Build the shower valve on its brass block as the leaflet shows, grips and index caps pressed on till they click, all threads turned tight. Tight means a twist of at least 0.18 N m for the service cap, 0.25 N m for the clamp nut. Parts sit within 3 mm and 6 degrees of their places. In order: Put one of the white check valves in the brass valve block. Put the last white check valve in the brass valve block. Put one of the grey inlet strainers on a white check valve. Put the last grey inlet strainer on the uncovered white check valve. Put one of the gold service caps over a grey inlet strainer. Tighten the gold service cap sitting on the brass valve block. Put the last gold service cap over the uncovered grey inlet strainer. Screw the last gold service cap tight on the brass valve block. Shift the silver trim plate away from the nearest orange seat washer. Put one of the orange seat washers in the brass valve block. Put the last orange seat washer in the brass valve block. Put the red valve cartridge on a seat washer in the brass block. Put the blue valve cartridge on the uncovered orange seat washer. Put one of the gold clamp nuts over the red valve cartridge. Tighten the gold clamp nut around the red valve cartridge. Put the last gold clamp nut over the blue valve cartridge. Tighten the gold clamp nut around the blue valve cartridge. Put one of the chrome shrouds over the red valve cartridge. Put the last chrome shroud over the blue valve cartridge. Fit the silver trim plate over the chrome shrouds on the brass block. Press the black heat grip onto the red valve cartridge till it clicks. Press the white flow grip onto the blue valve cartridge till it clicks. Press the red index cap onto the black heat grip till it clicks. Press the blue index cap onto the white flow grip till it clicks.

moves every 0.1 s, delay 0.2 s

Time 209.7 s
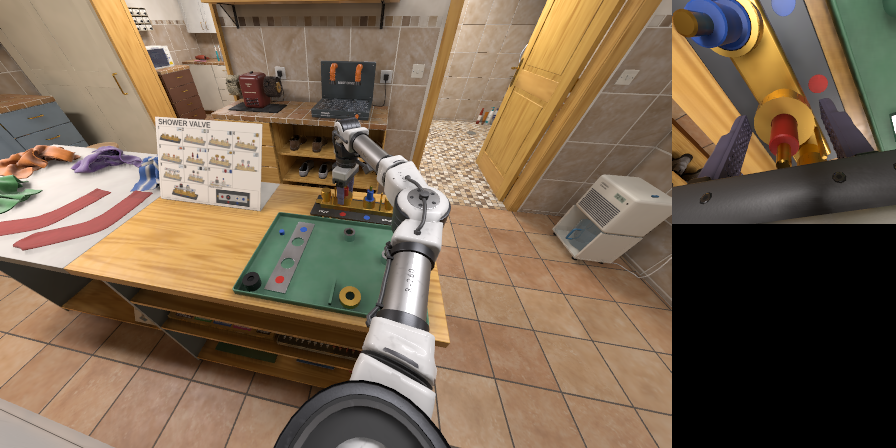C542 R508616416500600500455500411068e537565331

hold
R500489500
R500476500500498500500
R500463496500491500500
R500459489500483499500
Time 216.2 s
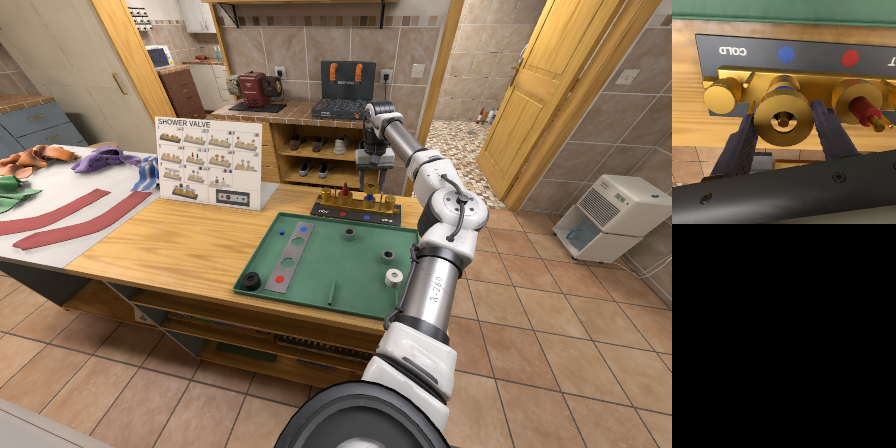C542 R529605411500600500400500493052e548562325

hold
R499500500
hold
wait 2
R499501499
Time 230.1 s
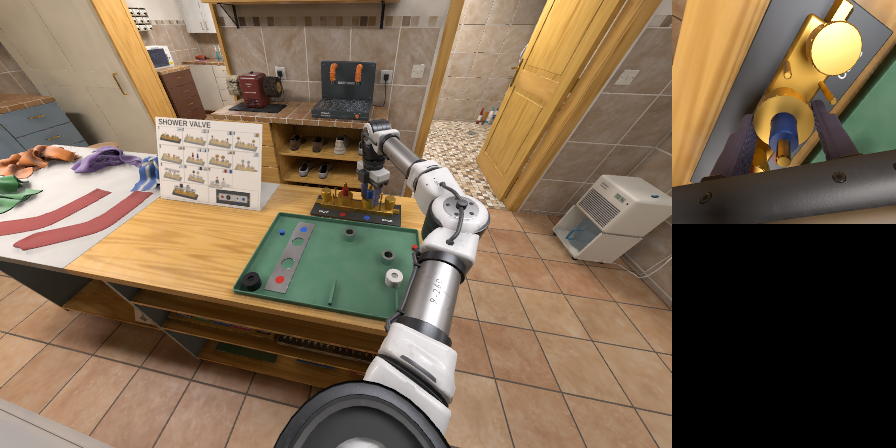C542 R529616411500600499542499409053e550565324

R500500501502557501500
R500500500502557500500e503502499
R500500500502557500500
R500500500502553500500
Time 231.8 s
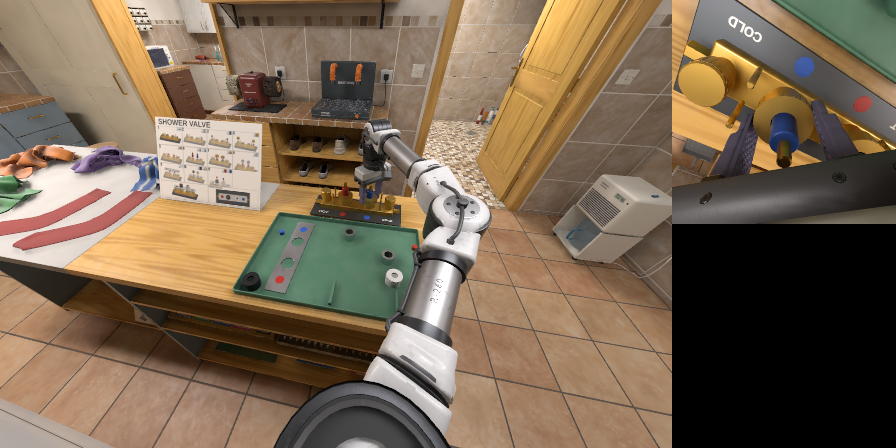C542 R529616411499600500415499447053e550564324

R501500500
R501500500500488500500
R500500500499466500500
R500500500499450499500
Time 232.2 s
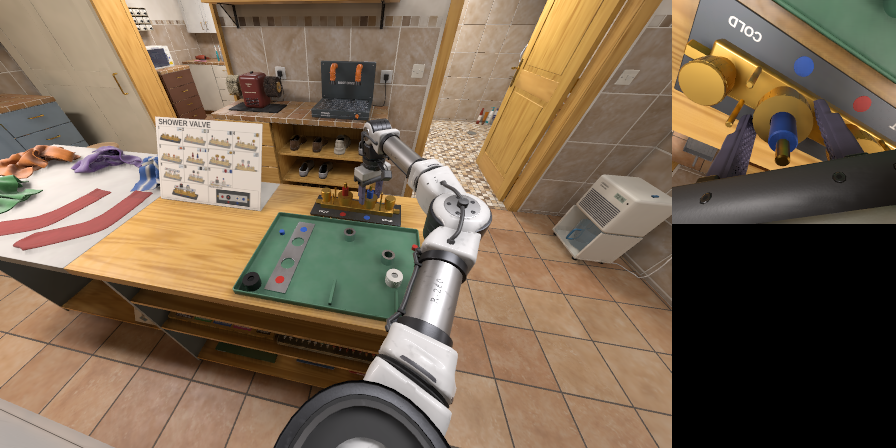C542 R529616411500600500415500447058e551564324

R500500500500444499500
R500500500500443499500
R500500500500443499500
R499501500499443499500
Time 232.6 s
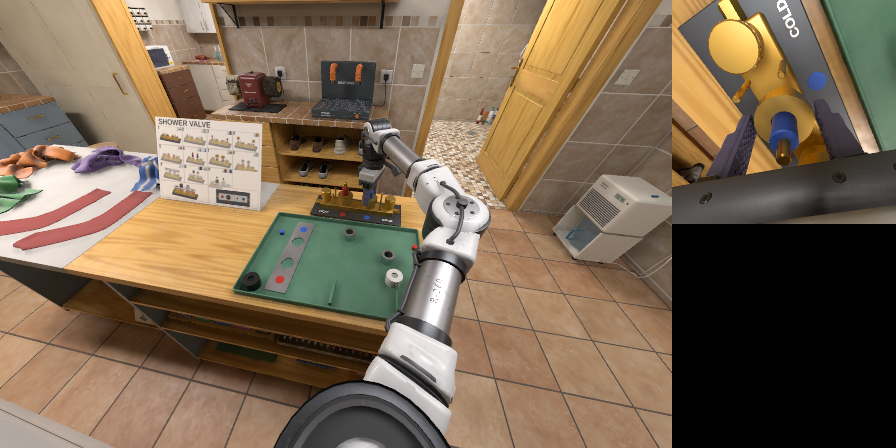C542 R529615411500600500462500407058e551565324

R500501500499443499500
R500500500499443500500
R500500500500443500500
R500500500500443499500
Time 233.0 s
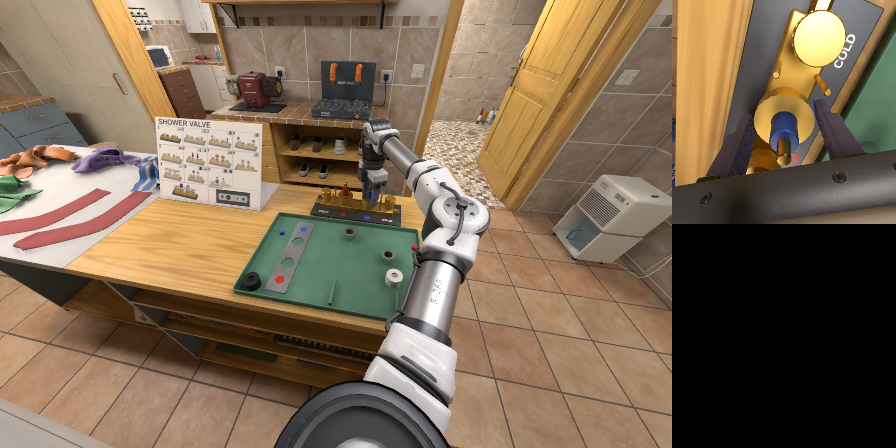C542 R529616411500600500543500410058e550565324

R500500500500443499500
R500499500499443499500
R500500500499443499500
R500500500500443500500
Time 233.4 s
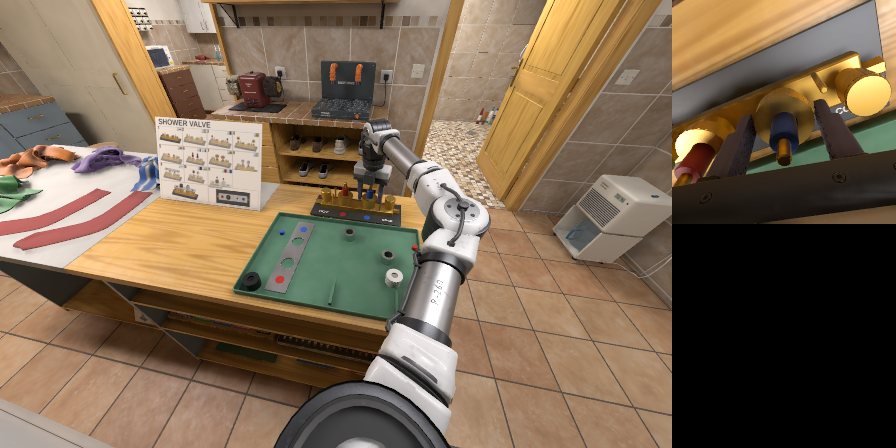C542 R529616411500600500596500472058e551566324

R500500500500443500500
R501500500500443499500
R500500500499443499500
R500500500499443499500
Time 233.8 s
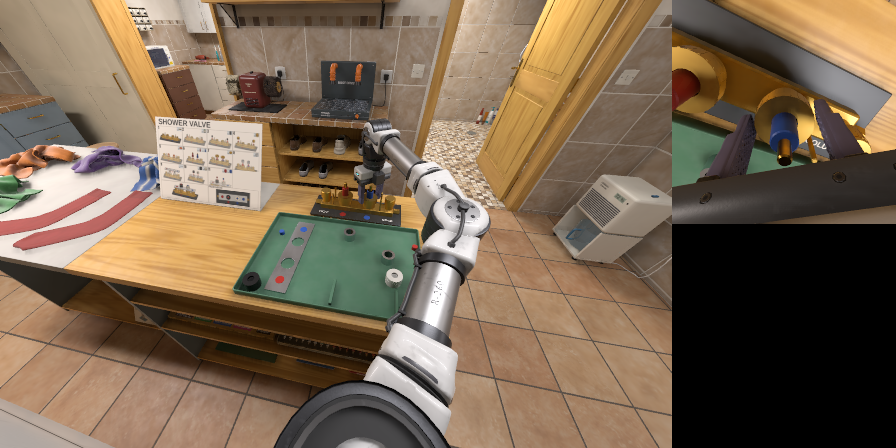C542 R529616411500600500585500552058e551566324

R500500500500443499500
R500500500500443500500
R500500500499443500500
R500500500499443499500
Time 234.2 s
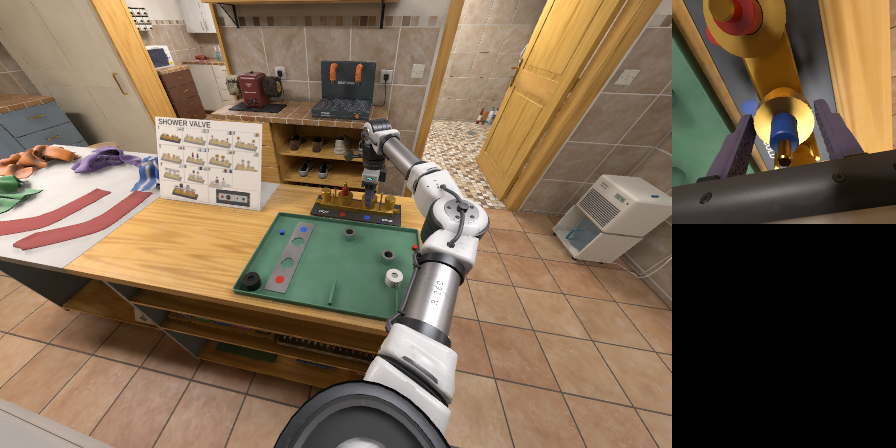C542 R529616411500600500519500598058e551567324

R500500500500443499500
R500500500500443499500
R500500500499443499500
R500500500499443499500
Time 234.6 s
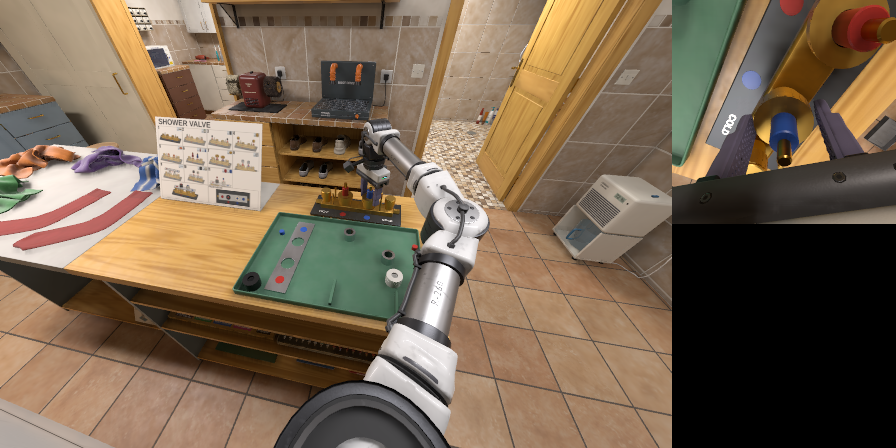C542 R529615411500600500440500580058e551567324

R500500500499444500500
R500500500500456500500
R500500500500478500500
hold
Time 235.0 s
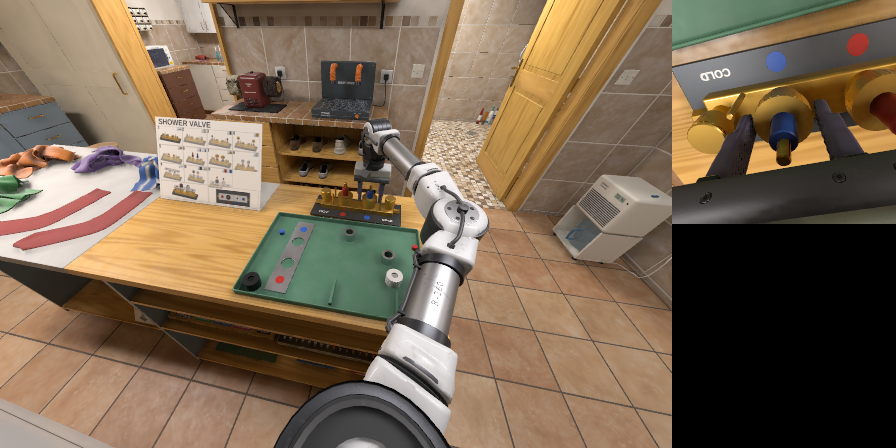C542 R529615411500600500400500509058e551567324

hold
R499500500500500500500
hold
R500500500500500500460
R500500500500500500460
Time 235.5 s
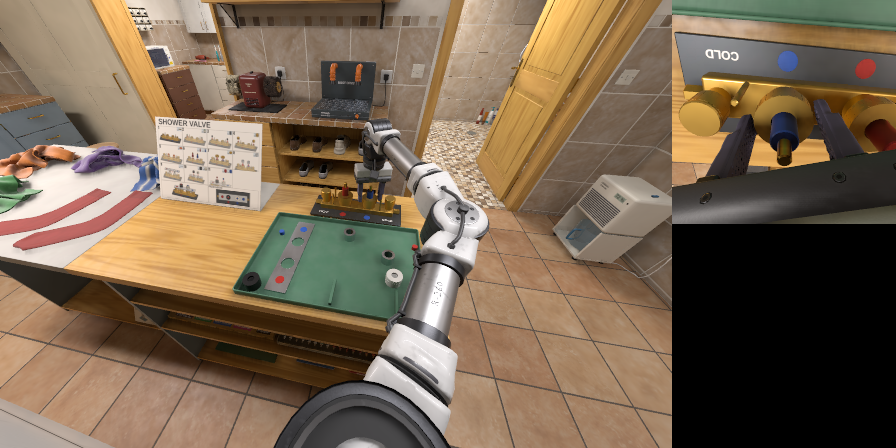C542 R529615411500600500401500490058e551567324

R500500500500500500460
R500500500500500500460
R500500500500500500490
R500500500500500500490
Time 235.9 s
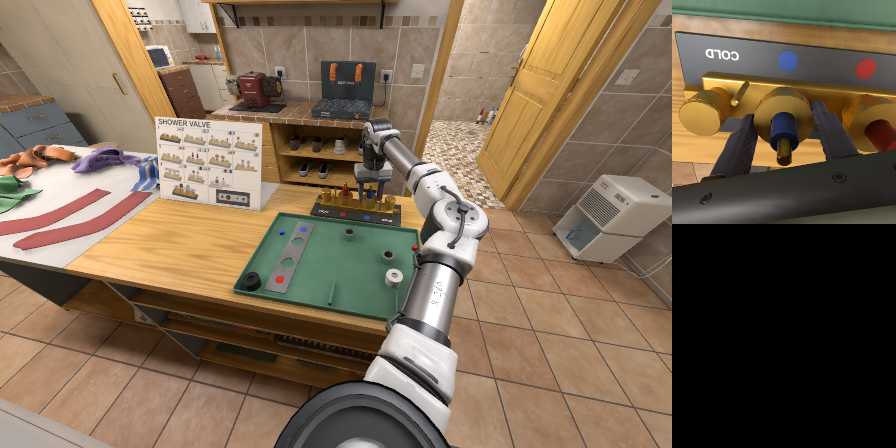C542 R529615411500600500401500489053e551567324

R500500500500512500490
R500500500500535500500
R500501500500551500500
R500501500501556501500e501503501
R499501500501557501500
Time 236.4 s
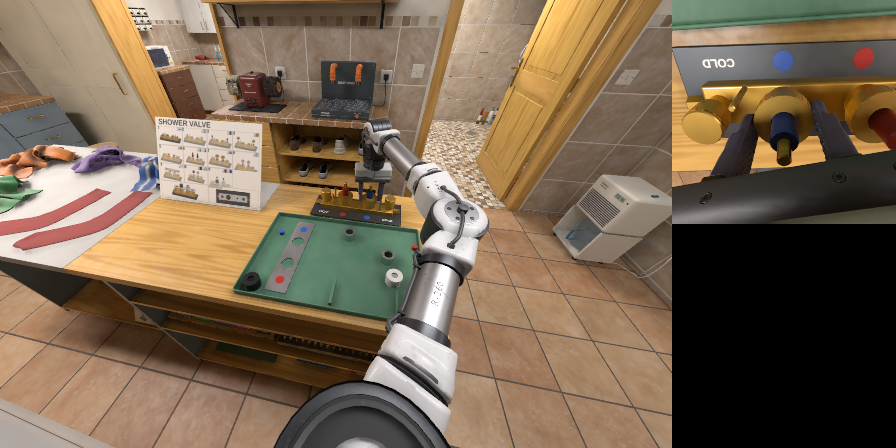C542 R529615411500600500401500512052e551567324

R499501500501557501500
R499501500501557501500
R499501500502557501500
R499501500502557501500
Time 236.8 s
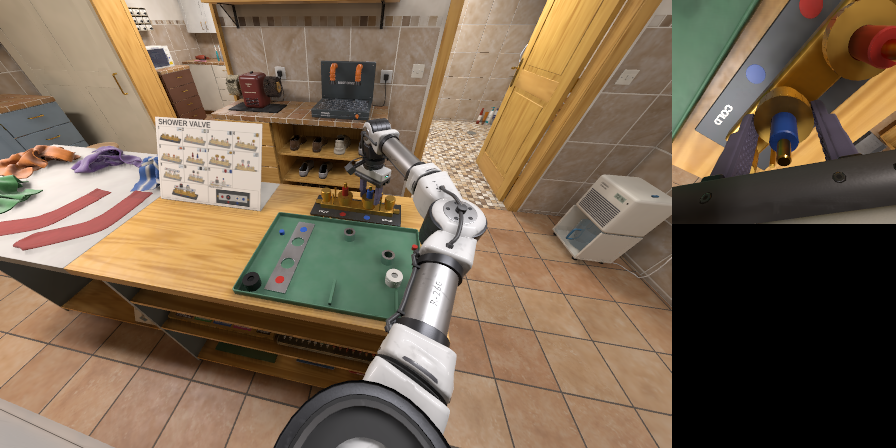C542 R529616411501600499442501581052e550568325

R499500500502557501500
R499500500502557501500
R499500500502556501500
R500500500502556500500
